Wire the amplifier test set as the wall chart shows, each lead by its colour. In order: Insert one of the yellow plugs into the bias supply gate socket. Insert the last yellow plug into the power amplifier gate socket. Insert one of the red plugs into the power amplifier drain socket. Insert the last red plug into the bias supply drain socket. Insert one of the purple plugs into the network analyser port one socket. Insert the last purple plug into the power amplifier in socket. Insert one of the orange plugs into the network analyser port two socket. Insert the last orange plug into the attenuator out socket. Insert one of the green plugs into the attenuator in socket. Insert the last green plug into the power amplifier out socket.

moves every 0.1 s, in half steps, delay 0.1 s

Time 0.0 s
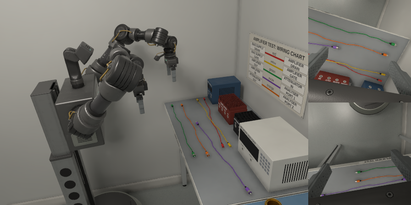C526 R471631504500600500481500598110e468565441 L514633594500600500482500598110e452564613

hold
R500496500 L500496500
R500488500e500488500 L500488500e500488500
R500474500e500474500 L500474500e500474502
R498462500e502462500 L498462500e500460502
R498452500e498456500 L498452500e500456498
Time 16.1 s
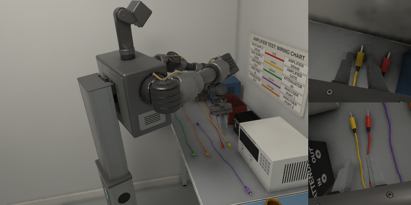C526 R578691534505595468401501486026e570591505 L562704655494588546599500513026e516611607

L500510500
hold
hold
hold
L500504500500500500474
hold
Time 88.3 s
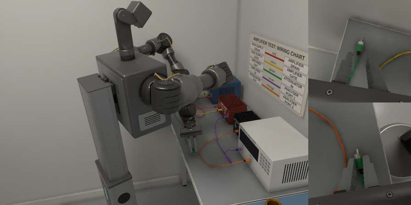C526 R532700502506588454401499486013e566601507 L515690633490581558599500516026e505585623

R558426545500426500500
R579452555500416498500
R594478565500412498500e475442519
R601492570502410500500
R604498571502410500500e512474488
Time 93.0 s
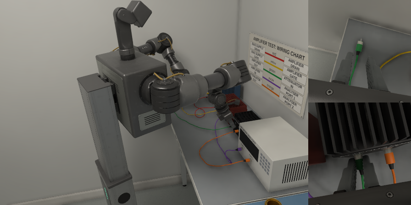C526 R594695542545589505512500401013e579596493 L515690633490581558599500516026e505585623

L498512511
L496528523
L492542534
L492546538e467544530
L494546536e466550526
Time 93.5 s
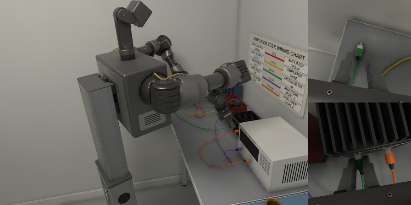C526 R594695542545589505512500401013e579596493 L514696637490581558599501516026e503589625

L495540527e471546519
L496532515e480536512
L499524504e485532507
L500514500e492518503
R496502499500500502513 L500506498500500498474e498506500
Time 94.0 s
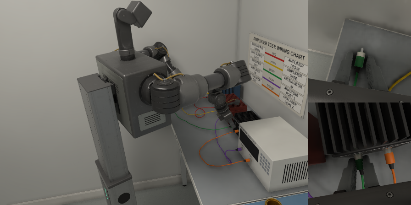C526 R594695542545589505512500401013e579596493 L513705642490581558599501516026e497600629

hold
hold
R496502499498500502500
hold
hold
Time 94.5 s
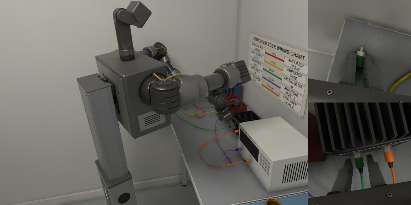C526 R594695542544590505512500401026e580596493 L512705642491581558599500516013e497600630

R500498500 L502498500
R490478500 L505476493500504500500
R480454499 L509450484500510500500
R465434496e501448506 L522428472500524500500
R454428494 L534422462500538500500
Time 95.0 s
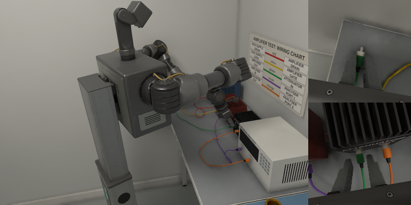C526 R591689542544590505512500401026e580593493 L514699640494581558599500511013e497597630

R448430493e485428517 L555436444500554500500
R448438495e479424520 L575456428502564500500
R452454494500500500500e475436522 L589478418502568500500
R461472495e477454520 L596490410500570500500
R477488496e482472515 L596498408498568500500
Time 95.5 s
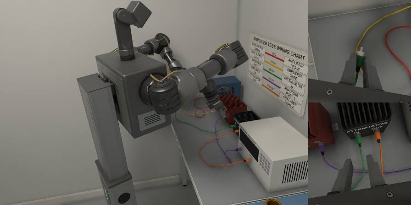C526 R578674540544590506513500401026e576576497 L531687623523581554592500460013e502586626

L596500406498568500500e500522502
L594500407500568500500e483546519
L594500409500568498500e481538518
L594502411498566498500
L594502411498566498500
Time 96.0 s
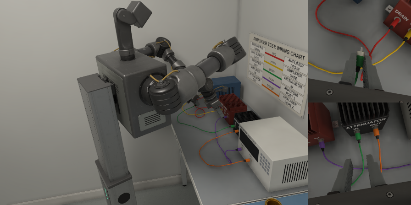C526 R577673540544590506512500401026e574573499 L556687600549581532553501415013e503592625

L590506411498562498500
L586514422500552498500e521518480
L575528442498534498500e529524469
L563540465498518500500e531528466
L550534483
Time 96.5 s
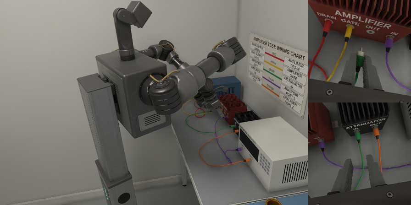C526 R577673540544590506512500401026e574573499 L577691581558581508513500401013e508596620

L538522496
L518510501
hold
hold
hold
